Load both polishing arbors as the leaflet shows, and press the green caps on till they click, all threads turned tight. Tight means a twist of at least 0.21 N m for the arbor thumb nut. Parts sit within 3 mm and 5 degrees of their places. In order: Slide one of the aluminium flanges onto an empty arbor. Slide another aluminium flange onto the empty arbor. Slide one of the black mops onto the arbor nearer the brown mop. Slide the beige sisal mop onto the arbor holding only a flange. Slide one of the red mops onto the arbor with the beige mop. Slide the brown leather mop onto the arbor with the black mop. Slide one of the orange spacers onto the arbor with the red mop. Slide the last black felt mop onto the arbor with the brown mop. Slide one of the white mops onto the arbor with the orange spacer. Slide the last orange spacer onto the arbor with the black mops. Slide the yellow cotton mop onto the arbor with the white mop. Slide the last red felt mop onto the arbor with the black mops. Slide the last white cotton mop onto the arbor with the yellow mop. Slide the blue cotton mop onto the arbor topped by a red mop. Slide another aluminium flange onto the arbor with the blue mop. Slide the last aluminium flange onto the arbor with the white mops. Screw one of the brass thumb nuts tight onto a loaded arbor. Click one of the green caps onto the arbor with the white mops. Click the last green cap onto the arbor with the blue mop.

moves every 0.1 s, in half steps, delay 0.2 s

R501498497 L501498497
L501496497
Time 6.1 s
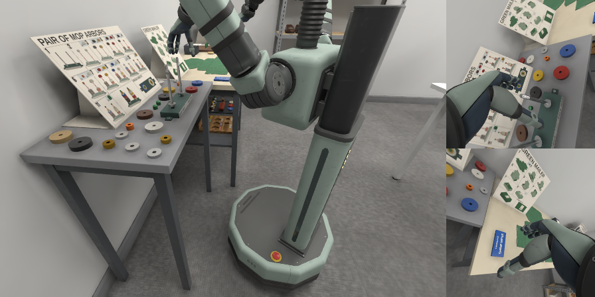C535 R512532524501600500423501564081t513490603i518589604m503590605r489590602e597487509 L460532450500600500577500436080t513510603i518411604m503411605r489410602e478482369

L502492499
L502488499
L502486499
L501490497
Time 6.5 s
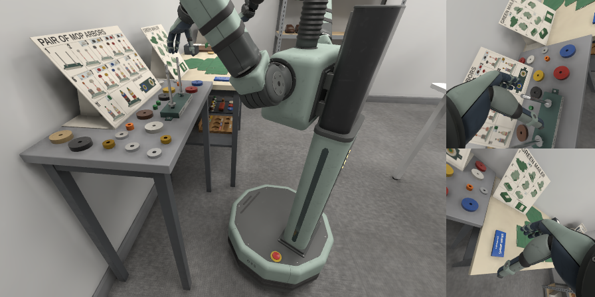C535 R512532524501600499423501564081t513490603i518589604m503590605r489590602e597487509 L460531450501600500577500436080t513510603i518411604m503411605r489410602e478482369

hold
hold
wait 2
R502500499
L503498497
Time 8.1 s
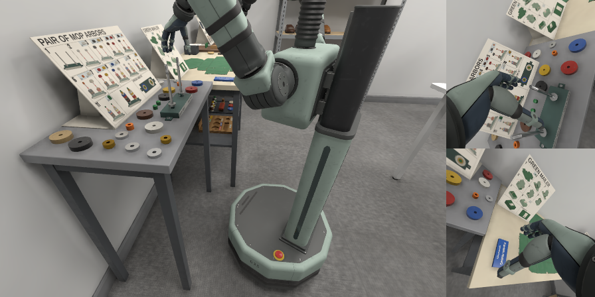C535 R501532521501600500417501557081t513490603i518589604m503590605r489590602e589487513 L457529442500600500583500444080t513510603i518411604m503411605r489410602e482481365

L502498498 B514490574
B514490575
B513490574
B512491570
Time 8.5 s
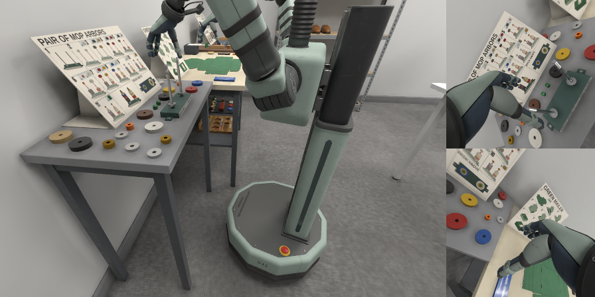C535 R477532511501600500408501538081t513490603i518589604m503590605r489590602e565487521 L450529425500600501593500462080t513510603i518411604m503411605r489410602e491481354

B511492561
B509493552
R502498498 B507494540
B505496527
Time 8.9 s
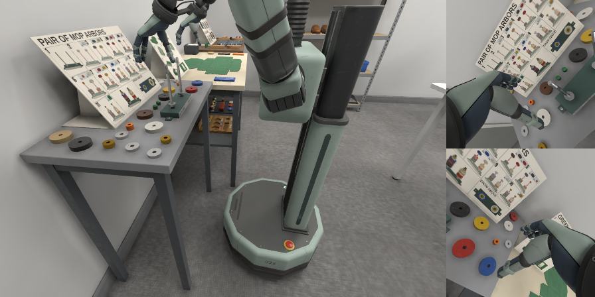C535 R456532497501600500402501519081t513490603i518589604m503590605r489590602e540487524 L447529407500600501598500482080t513510603i518411604m503411605r489410602e502481345

B502498513
hold
hold
hold
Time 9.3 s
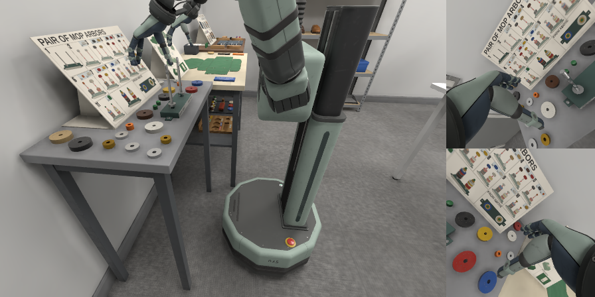C535 R450532491501600500401501512081t513490603i518589604m503590605r489590602e529487524 L447529400500600501599500488080t513510603i518411604m503411605r489410602e507481343

hold
E499500
E486503
E460507
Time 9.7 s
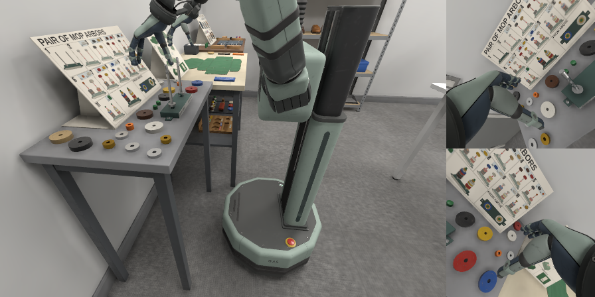C535 R450532491501600500401501512081t513490603i518589604m503590605r489590602e530487524 L447529401500600501599500488080t513510603i518411604m503411605r489410602e507481343

E433512
E420514
E432512
hold
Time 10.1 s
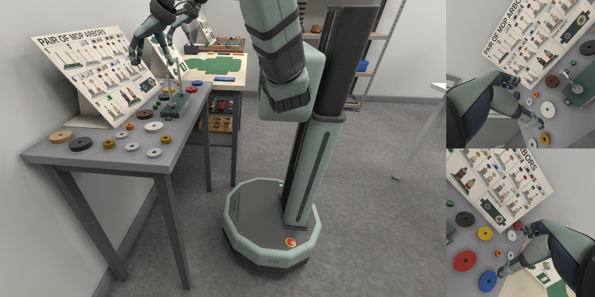C535 R450532491501600500401501512081t513490603i518589604m503590605r489590602e530487524 L447529401500600501599500488080t513510603i518411604m503411605r489410602e507481343

hold
hold
hold
hold
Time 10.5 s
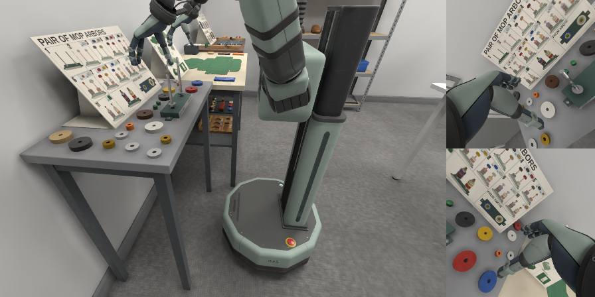C535 R450532491501600500401501512081t513490603i518589604m503590605r489590602e530487524 L447529401500600501599500488080t513510603i518411604m503411605r489410602e507481343

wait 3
Li499500500m500510501r500506501
Li497500500m500537490r500528499
Li496500500m501550470r501552479
Li496500500m502539461r502549457
Lm502519469r501529458
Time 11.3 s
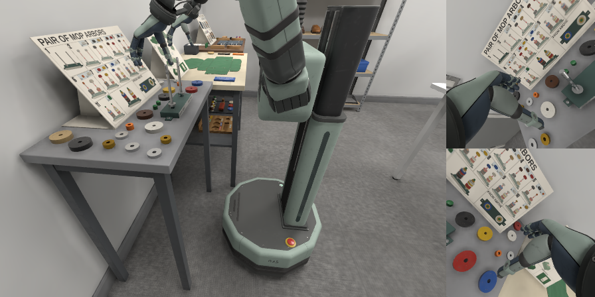C535 R450532491501600500401501512081t513490603i518589604m503590605r489590602e530487524 L447529401500600501599500488075t513510603i516411604m503434602r490426603e507481343

Lr500508474
Lm500502494r501500490
Lm500500496r500500496
Lm500500497r500499497
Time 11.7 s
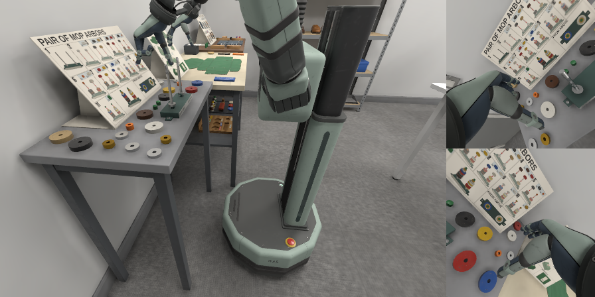C535 R450532491501600500401501512081t513490603i518589604m503590605r489590602e530487524 L447529401500600501599500488060t513510603i513412604m505463566r491467559e507481343

Ri498500500m500490501r500495501
Ri497500500m500463490r500472498
Ri496500500m501450470r501448478
Rm502461461r502452460
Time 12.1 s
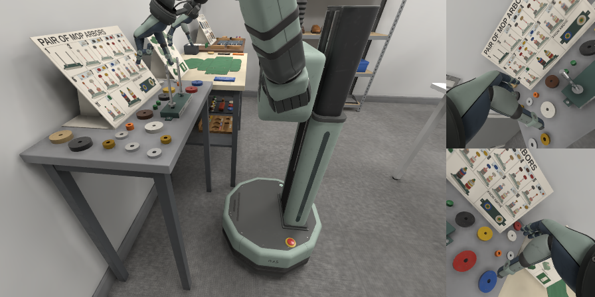C535 R450532491501600500401501512081t513490603i517589604m503585606r489587603e530487524 L447529401500600501599500488060t513511603i513412604m505463563r491466556e507481343

Ri498500500m502481469r501472457
hold
Rm500498494r501499489
Rm500499496r500500496
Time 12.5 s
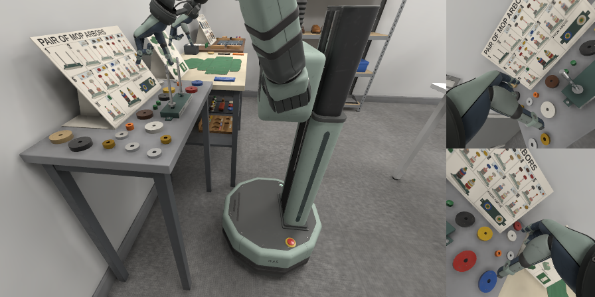C535 R450532491501600500401501512061t513490603i513589604m505538568r491534563e530487524 L447529401500600501599500488060t513511603i513412604m505463563r491466556e507481343

Rm500500497r500500498 L501504494t500497501i500503501
L496518480502502500500t500494501i500507500
L490534465504506498500t500491500i500510496
L482546450510514497500t500492498i500505498
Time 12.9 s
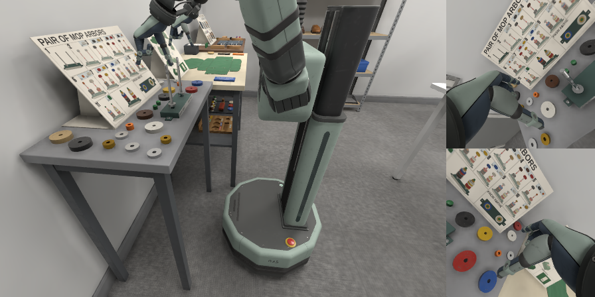C535 R450532491501600500401501512061t513489603i513589604m505536563r491534556e530487524 L447530400500600501599500488058t513509604i513414605m505463563r491466556e507482342

L479554440513522494500t500495496i500503494
L478560436517528492500t500494497i500501500
L478560438519532492500t500487502i500513500m500500498r500500498
L479556442519532492500t500500499i500500499m500500499r501500500
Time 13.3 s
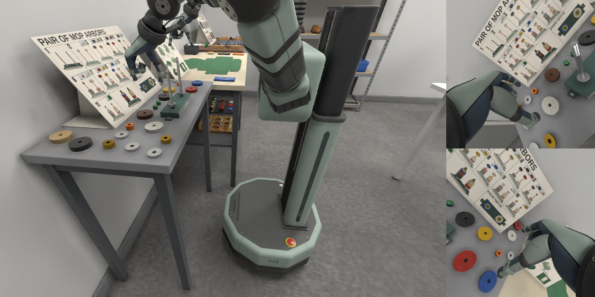C535 R450532491501600500401501512061t513489603i513589604m505537563r491534556e530487524 L443540390504600508597498475044t513500602i513423601m505463563r491466556e505491330

L479556446519532492500t500497499i500504499
L482558448519532492500t501489497i501509498m500500498r500500498
L479564444519532492500t500504498i500497499m500500501r500500501
L479570442519530492500t500502500i500498500m500500501r499500500
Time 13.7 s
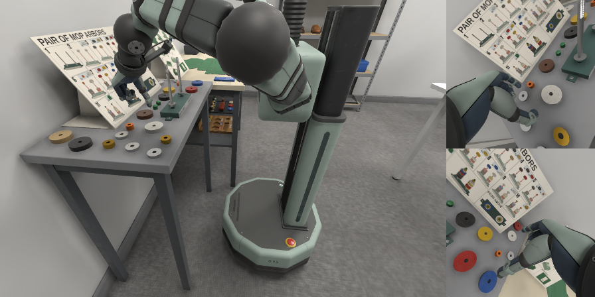C535 R450532491501600500401501512061t513489603i513589604m505537563r491534556e530487524 L438553378514597520588497452036t513495601i513427601m505463562r492466555e505508316

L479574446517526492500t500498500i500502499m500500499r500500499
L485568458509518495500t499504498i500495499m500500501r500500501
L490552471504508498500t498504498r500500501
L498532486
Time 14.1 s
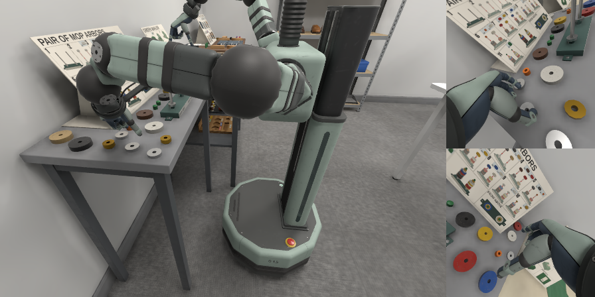C535 R450532491501600500401501512061t513489603i513589604m505537563r491534556e530487524 L434568367525592529576500435032t513491601i513431600m505463561r491466554e504518312

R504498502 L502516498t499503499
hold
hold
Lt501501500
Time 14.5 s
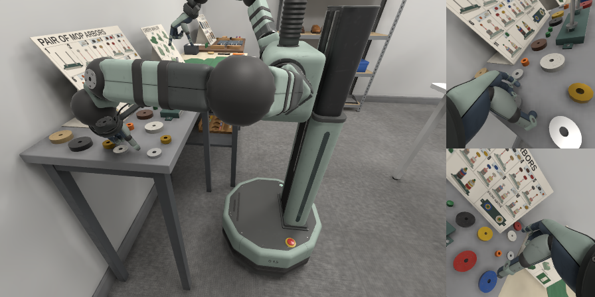C535 R450532491501600500401501512061t513489603i513589604m505537563r491534556e530487524 L433574364526592529575500434041t511497599i513424599m505464563r491466556e502521312

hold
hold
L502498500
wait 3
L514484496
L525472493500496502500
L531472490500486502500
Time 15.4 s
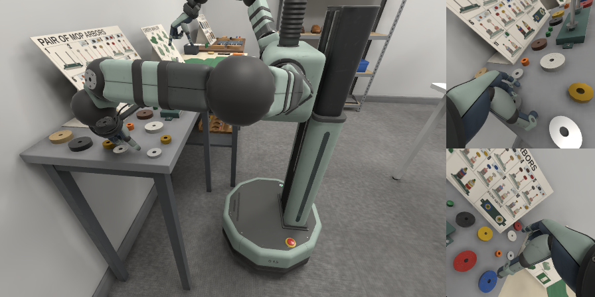C535 R450532491501600500401501512061t513489603i513589604m505537563r491534556e530487524 L433574364526592529575500434042t512498599i513424599m505464563r491466556e502521312

L531480488500478500500
L529484490500474500500
L529490490500474500500
L529494490500474500500
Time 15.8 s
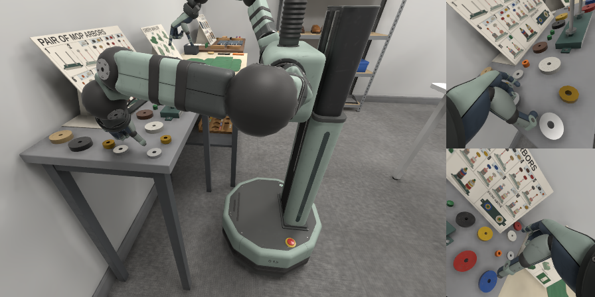C535 R451532491501600500401501512061t513489603i513589604m505537563r491534556e530487524 L438570362523592532581500441042t513498599i513423599m505463563r491466556e509523307

L533500488500474500500
L539514487500480500500
L541526487500488500500
L529524490
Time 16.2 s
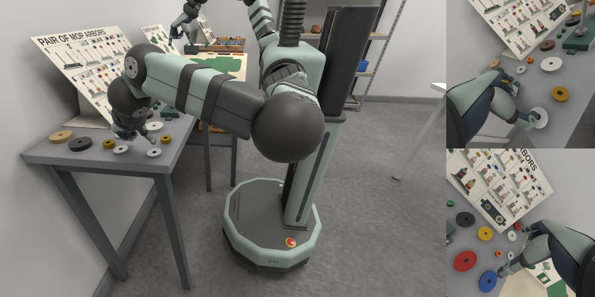C535 R450532491501600500401501512061t513489603i513589604m505537563r491534556e530487524 L444569360516592536591501458042t513498599i513423599m505463563r491466556e518531303

L516516496
L506508499
hold
hold
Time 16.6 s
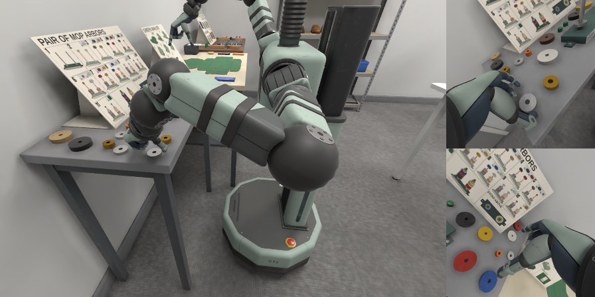C535 R450531491501600500401501512061t513489603i513589604m505537563r491534556e530487524 L449573357514592537593501463042t513498599i513423599m505463563r491466556e523540301

hold
hold
L502498502
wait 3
L502514502t500498498i499502498
L502530504t500495494i499505494
L502530504t500492492i500508492
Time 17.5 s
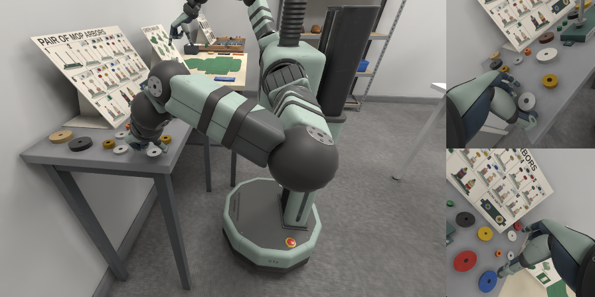C535 R450532491501600500401501512061t513489603i513589604m505537563r491534556e530487524 L450574357514592537593501462042t513498599i513423599m505463563r491466556e523541301

L502522502t501490493i501510494
Lt500490496i501510497
L502506500t500491499
Lt499498500i500502500m500500499r500500499
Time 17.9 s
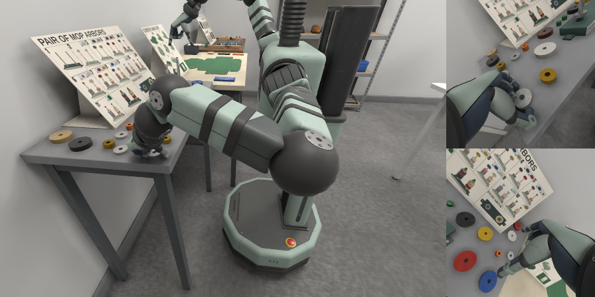C535 R450532491501600500401501512061t513489603i513589604m505537563r491534556e530487524 L450579358514592537593501462030t514490591i513432592m505463563r491466556e524543300

Lt500497500i500503500m500500497r500500497
hold
Lm500500497
Lt500497499i501503499m500500497r500500498
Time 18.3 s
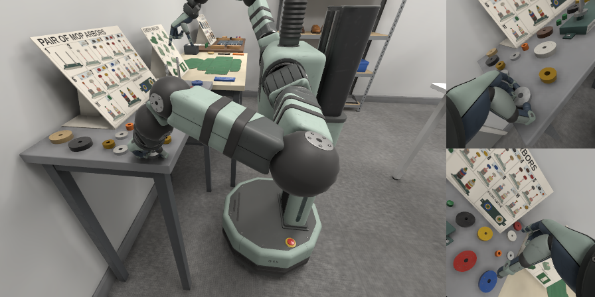C535 R450532491501600500401501512061t513489603i513589604m505537563r491534556e530487524 L449580358514592537593501462021t514484590i514438591m505463562r491466555e524543300

hold
Lt500496499i501504499m500500497r500500498
hold
L502498502i500504500m500500497r500500498
L502490504
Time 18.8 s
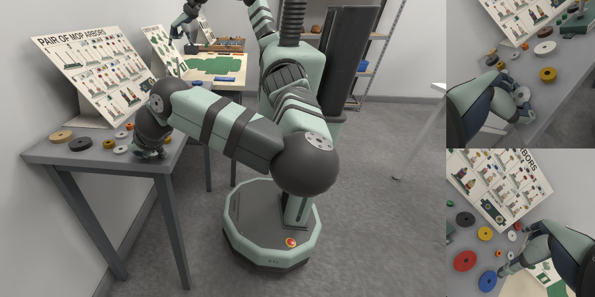C535 R450532491501600500401501512061t513489603i513589604m505537563r491534556e530487524 L449580358514592537593501462019t514483590i514439591m505463557r491466551e524543300

L503476508t500497500i500503500m500499499r500499498
L502458520t500498500i500502499r500499499
L502442536m500500502r500499500
L500430552r500500501
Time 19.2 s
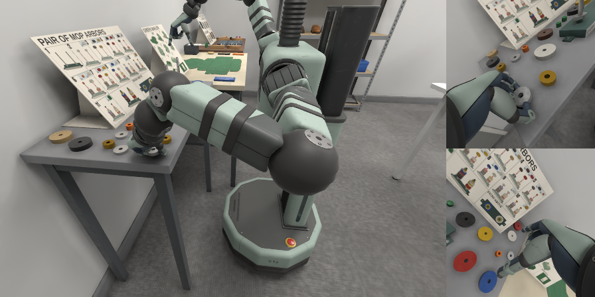C535 R450532491501600500401501512061t513489603i513589604m505537563r491534556e530487524 L450577359514592537593501463019t514483590i514439592m505463555r491465549e523542300

L500422566
L503420576
L502420582e463424529
L503424588
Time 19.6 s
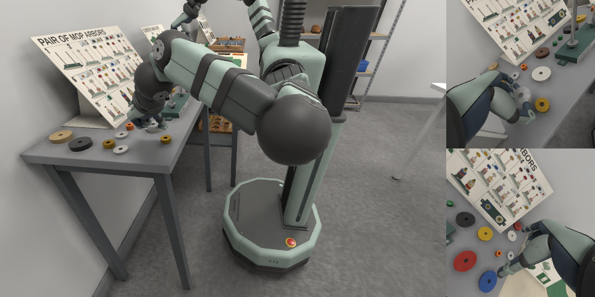C535 R450532491501600500401501512061t513489603i513589604m505537563r491534556e530487524 L450562370515592536593500462019t514483590i514438591m505463556r491465550e519530302

L503430592i501503499
L503434594t500497499i501504499
L504438596t500496499i501505499m500500499
L504444598r500499499
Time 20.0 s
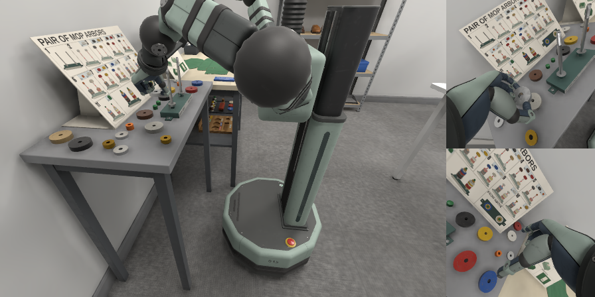C535 R450532491501600500401501512061t513489603i513589604m505537563r491534556e530487524 L450547389515592536593500463019t514483590i514438591m505463556r491465550e511513310

L504448600i500504499
L504454602502500502500m500500499
L505460606r500500499
L505468608e466456585
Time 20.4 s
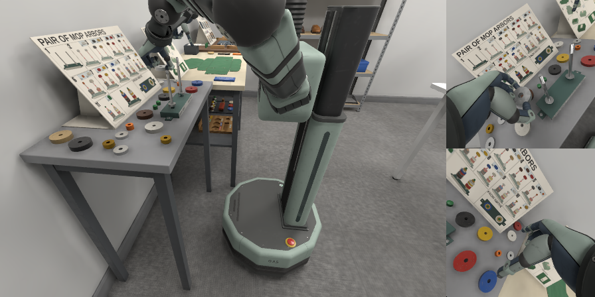C535 R450532491501600500401501512061t513489603i513589604m505537563r491534556e530487524 L451536410515592535593499463019t514483590i514439591m505463556r491464549e504498324

L507476608t500497499
L507488610i500503500
L509498608t500498500m500500501r500500501
L509512590r500501502
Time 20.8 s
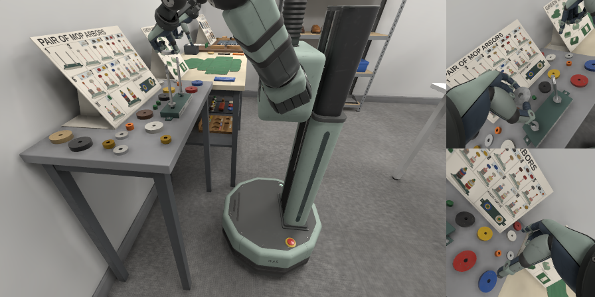C535 R450532491501600500401501512061t513489603i513589604m505537563r491534556e530486524 L451529433514592536593500463019t514483590i514439591m505463555r491464548e498487342

L508520568m500500502
L507520539
L506514515
L504506502502500500500
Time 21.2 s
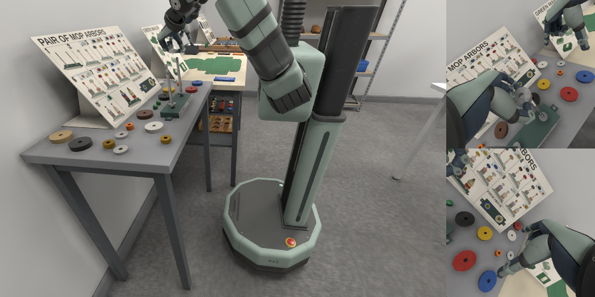C535 R450532492501600500401501512061t513489603i513589604m505537563r491534556e530487524 L453532451514592536593500463019t514483591i514439592m505463556r491465550e494483359

hold
L502498498
hold
hold
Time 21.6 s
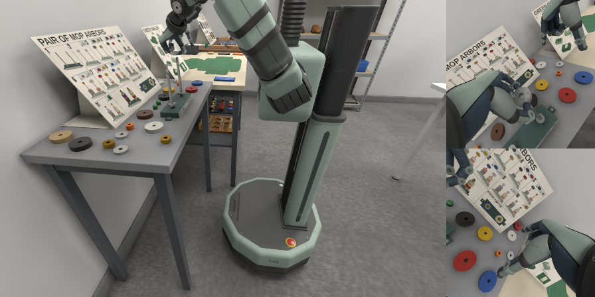C535 R450532491501600500401501512061t513489603i513589604m505537563r491534556e530487524 L453534452515592536593500463019t514483591i514439592m505463557r491465550e493484361

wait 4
L502498498
hold
hold
L503502496
L507506493
L507508493
L504506498
L502508498
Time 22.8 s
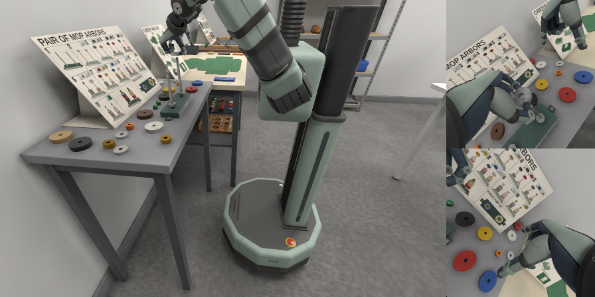C535 R450532491501600500401501512061t513489603i513589604m505537563r491534556e530487524 L453535451514592536593500463019t514483591i514439592m505463557r491465550e493484360

L502512500
hold
hold
L502500498
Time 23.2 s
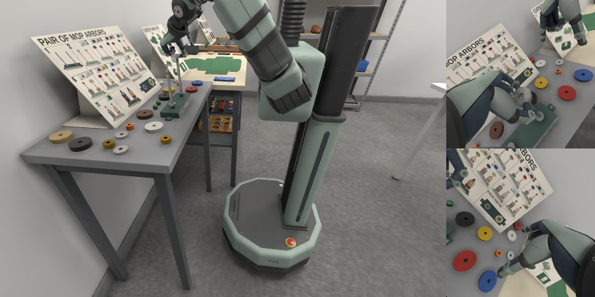C535 R450532491501600500401501512061t513489603i513589604m505537563r491534556e530487524 L454537451514592536593500463019t514483591i514439592m505463557r491465550e492484360

hold
hold
hold
hold
